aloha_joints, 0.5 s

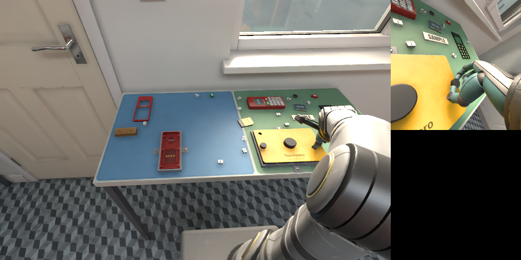R joints 46 0 9 120 -26 28 41, 382 -273 821, 0 2 -100, 53 -85 -2, 6, tips 14 26 90, 16 52 91, 6 38 53. Torso joints 356. Base. Head -3 48. Camera 18 154 1327, 67 -4 -74, -5 -100 0
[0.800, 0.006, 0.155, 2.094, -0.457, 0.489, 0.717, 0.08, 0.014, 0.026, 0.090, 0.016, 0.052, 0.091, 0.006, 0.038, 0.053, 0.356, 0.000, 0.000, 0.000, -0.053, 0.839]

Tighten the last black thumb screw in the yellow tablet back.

[0.595, 0.314, 0.173, 1.714, -0.728, 1.292, 1.957, 0.00, 0.015, 0.034, 0.087, 0.017, 0.043, 0.087, 0.006, 0.038, 0.053, 0.356, 0.000, 0.000, 0.000, -0.056, 0.839]
